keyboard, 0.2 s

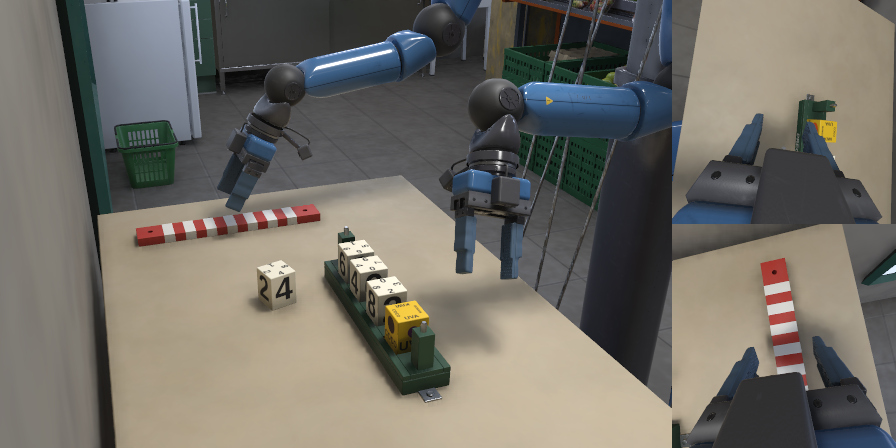R -198 510 1229, -48 87 -16, -31 0 95, 78. L 196 457 843, -9 82 -56, -93 -27 -24, 58. Base. Camera 579, 0 42 91, 100 1 0

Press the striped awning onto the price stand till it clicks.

L> d40 f3 s7 i1 e2 j5
